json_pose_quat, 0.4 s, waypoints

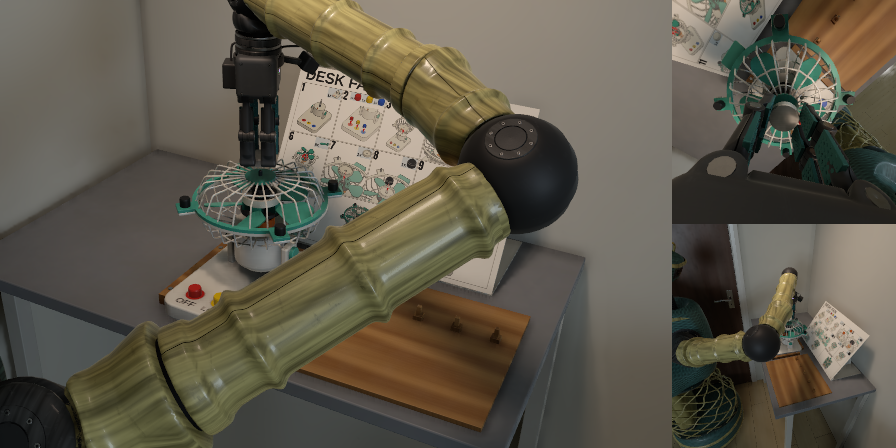R 637 -224 1051, 0 0 -100, -97 -25 0, 35. Camera -397 -619 1543, 84 22 -49, 28 -96 4
{"arm": {"position": [0.637, -0.224, 1.051], "rotation": [0.002, 0.792, -0.611, 0.001], "gripper": 0.035}}

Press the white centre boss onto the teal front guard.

{"arm": {"position": [0.638, -0.223, 1.036], "rotation": [0.002, 0.792, -0.610, 0.002], "gripper": 0.024}}
